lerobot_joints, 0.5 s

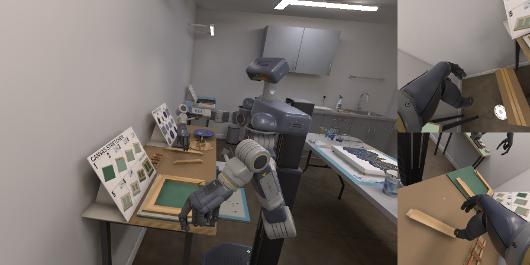R joints 53 79 -80 84 114 -92 -79, 441 -199 126, 0 0 -100, -35 94 0, 55, tips 15 12 125, 24 82 126, 6 82 125, -10 40 66, -21 39 60. L joints 102 55 -33 106 60 -109 -8, 273 550 213, 1 0 -100, -92 -39 -1, 58, tips 15 -10 125, 23 -83 125, 7 -83 125, -10 -40 66, -22 -39 59. Torso joints 581. Base. Camera 262 1027 626, 8 -95 -31, -99 -11 9
{"right_j1.pos": 53.3, "right_j2.pos": 78.5, "right_j3.pos": -80.3, "right_j4.pos": 83.8, "right_j5.pos": 114.0, "right_j6.pos": -91.6, "right_j7.pos": -78.9, "right_grip.pos": 57, "right_thumb_x.pos": 14.7, "right_thumb_y.pos": 11.8, "right_thumb_z.pos": 124.7, "right_index_x.pos": 24.0, "right_index_y.pos": 81.5, "right_index_z.pos": 125.7, "right_middle_x.pos": 6.2, "right_middle_y.pos": 81.7, "right_middle_z.pos": 125.2, "right_ring_x.pos": -10.0, "right_ring_y.pos": 40.1, "right_ring_z.pos": 66.1, "right_little_x.pos": -21.1, "right_little_y.pos": 39.0, "right_little_z.pos": 59.6, "left_j1.pos": 102.4, "left_j2.pos": 55.0, "left_j3.pos": -32.6, "left_j4.pos": 106.1, "left_j5.pos": 60.1, "left_j6.pos": -108.5, "left_j7.pos": -8.2, "left_grip.pos": 60, "left_thumb_x.pos": 15.3, "left_thumb_y.pos": -10.1, "left_thumb_z.pos": 124.6, "left_index_x.pos": 23.2, "left_index_y.pos": -82.9, "left_index_z.pos": 125.5, "left_middle_x.pos": 6.6, "left_middle_y.pos": -83.2, "left_middle_z.pos": 125.4, "left_ring_x.pos": -9.9, "left_ring_y.pos": -40.1, "left_ring_z.pos": 66.1, "left_little_x.pos": -21.5, "left_little_y.pos": -38.8, "left_little_z.pos": 59.5, "t1.pos": 580.5, "forward.pos": 0.0, "left.pos": 0.0, "turn_left.pos": 0.0}

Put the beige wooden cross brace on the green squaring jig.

{"right_j1.pos": 53.5, "right_j2.pos": 78.7, "right_j3.pos": -80.3, "right_j4.pos": 84.3, "right_j5.pos": 113.8, "right_j6.pos": -91.6, "right_j7.pos": -78.5, "right_grip.pos": 58, "right_thumb_x.pos": 14.6, "right_thumb_y.pos": 11.9, "right_thumb_z.pos": 124.8, "right_index_x.pos": 24.0, "right_index_y.pos": 81.7, "right_index_z.pos": 125.7, "right_middle_x.pos": 6.1, "right_middle_y.pos": 81.8, "right_middle_z.pos": 125.1, "right_ring_x.pos": -10.1, "right_ring_y.pos": 40.1, "right_ring_z.pos": 66.3, "right_little_x.pos": -21.5, "right_little_y.pos": 39.0, "right_little_z.pos": 59.7, "left_j1.pos": 102.6, "left_j2.pos": 55.0, "left_j3.pos": -32.4, "left_j4.pos": 106.2, "left_j5.pos": 60.3, "left_j6.pos": -108.7, "left_j7.pos": -8.3, "left_grip.pos": 61, "left_thumb_x.pos": 15.2, "left_thumb_y.pos": -10.3, "left_thumb_z.pos": 124.6, "left_index_x.pos": 23.2, "left_index_y.pos": -83.1, "left_index_z.pos": 125.5, "left_middle_x.pos": 6.6, "left_middle_y.pos": -83.4, "left_middle_z.pos": 125.4, "left_ring_x.pos": -9.9, "left_ring_y.pos": -40.1, "left_ring_z.pos": 66.2, "left_little_x.pos": -21.3, "left_little_y.pos": -38.8, "left_little_z.pos": 59.5, "t1.pos": 580.5, "forward.pos": 25.6, "left.pos": -21.2, "turn_left.pos": 2.1}
